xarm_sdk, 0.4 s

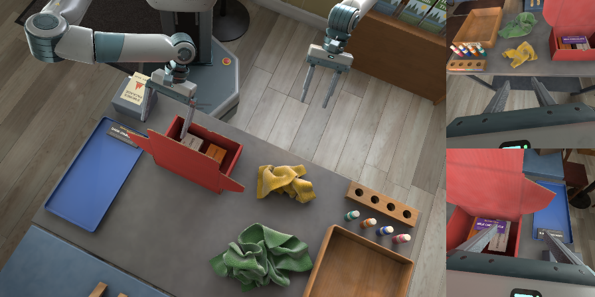R 600 -28 154, 54 -24 -81, -42 -91 -1, 128. L 516 447 185, 62 -17 -77, -26 -97 0, 60. Base. Camera 1079 112 1224, -35 4 -93, -1 100 5
right.set_servo_cartesian([599.9, -28.4, 153.5, -179.2, -36.2, -25.6])
right.set_gripper_position(850)
left.set_servo_cartesian([516.1, 446.7, 185.2, -180.0, -40.0, -15.1])
left.set_gripper_position(398)
base.move(0.0, 0.0, 0.0)

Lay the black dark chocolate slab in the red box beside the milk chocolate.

right.set_servo_cartesian([574.5, -106.0, 126.4, -180.0, -33.5, -25.2])
left.set_servo_cartesian([516.7, 446.5, 185.3, -179.9, -40.0, -15.1])
base.move(0.1, 0.0, 0.0)
